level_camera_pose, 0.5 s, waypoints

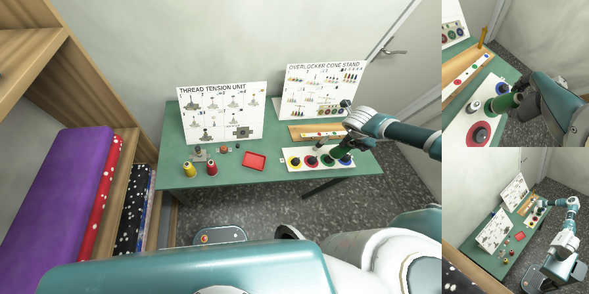R 542 593 346, 0 100 0, 100 0 8, 35, tips 14 21 124, 24 71 125, 6 71 125, -11 43 56, -22 42 51. Base. Head -5 60. Camera 758, 0 87 50, 100 0 0
R635648336500600500600500508035t500500500i500500500m500500500r500500500l500500500 B500500500 E500500

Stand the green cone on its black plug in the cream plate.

R635660337500600500600500508020t500511498i499495499m500493498 B500499500 E500499
